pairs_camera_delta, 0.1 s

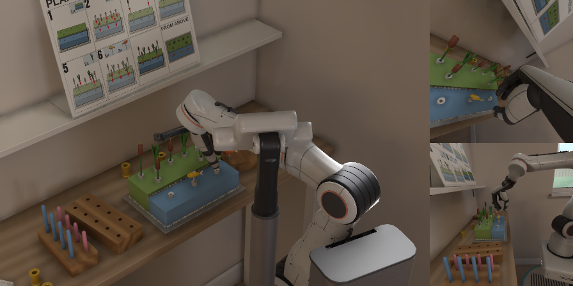R -4 35 1911, 25 73 64, -8 -64 76, 29, tips 21 41 176, 33 91 178, 9 91 178, -14 57 94, -31 55 85. Base. Camera 1292, 0 -81 -58

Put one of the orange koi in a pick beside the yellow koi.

position x=+31 y=-15 z=+35 rotation rx=-0.2 ry=-1.2 rz=+1.7 grip=-1 thumb thumb_x=+0 thumb_y=+0 thumb_z=+0 index index_x=+0 index_y=+0 index_z=+0 middle middle_x=+0 middle_y=+0 middle_z=+0 ring ring_x=+0 ring_y=+0 ring_z=-1 little little_x=+0 little_y=+0 little_z=+0 | base forward=+0 left=+0 turn_left=+0.0
